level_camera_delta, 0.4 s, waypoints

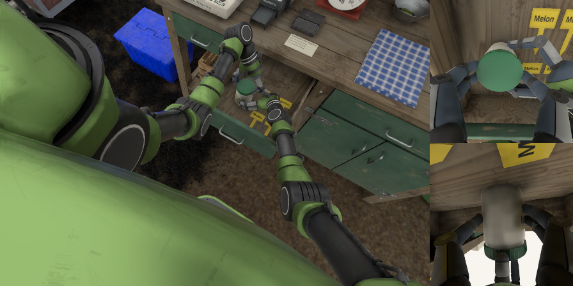R 147 823 558, -62 52 59, -69 0 -72, 64, tips 0 -39 144, 12 40 146, -12 45 147. L 134 765 567, 0 100 0, 80 1 -59, 67, tips 0 40 145, 12 -44 146, -12 -43 146. Camera 873, 0 93 37, 100 0 0

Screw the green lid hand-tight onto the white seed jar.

R497498498500497500505t500497500i500503500m500503500 L501492498501499498505t500503500i500497500m500497500
